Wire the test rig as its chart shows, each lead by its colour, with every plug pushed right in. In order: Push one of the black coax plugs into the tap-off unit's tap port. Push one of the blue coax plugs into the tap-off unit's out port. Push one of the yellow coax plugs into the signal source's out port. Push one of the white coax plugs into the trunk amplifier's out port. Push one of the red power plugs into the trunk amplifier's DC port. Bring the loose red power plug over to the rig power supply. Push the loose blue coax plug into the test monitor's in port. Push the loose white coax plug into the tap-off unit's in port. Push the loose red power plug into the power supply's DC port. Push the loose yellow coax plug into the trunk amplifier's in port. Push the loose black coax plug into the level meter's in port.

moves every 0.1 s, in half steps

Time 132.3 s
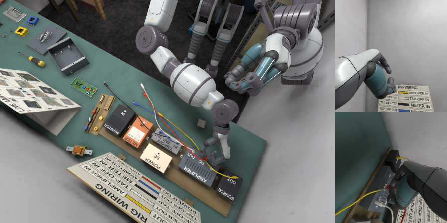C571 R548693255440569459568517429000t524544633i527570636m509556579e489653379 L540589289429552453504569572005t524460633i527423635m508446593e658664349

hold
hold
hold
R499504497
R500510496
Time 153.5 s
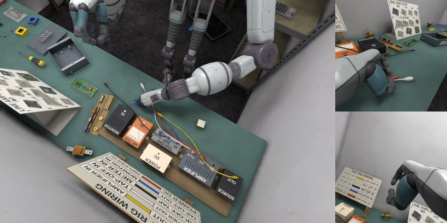C571 R450608336504573432463438431005t524540633i526577635m509554593e429677454 L475715343469583546583500556005t524460633i527423635m508446593e620667376

L487504491
L487504491
L489506494
L494506494
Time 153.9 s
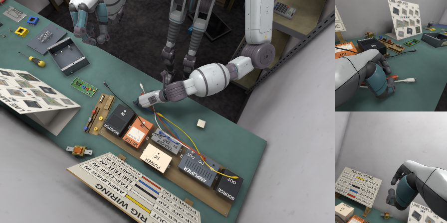C571 R450608336504573432463438431005t524540633i526577635m509554593e429677454 L472716341469583546583500556006t525461634i527423635m508446593e617667375

L496506495
L496506498
hold
Lt498497499
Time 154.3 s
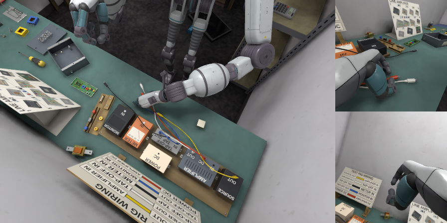C571 R450608336504573432464438431005t524540633i526577635m509554593e429677454 L472716341469583546583500556007t525462634i527423635m508446593e616667375

hold
hold
Lt499498499i500503500
Lt499499500i500505501
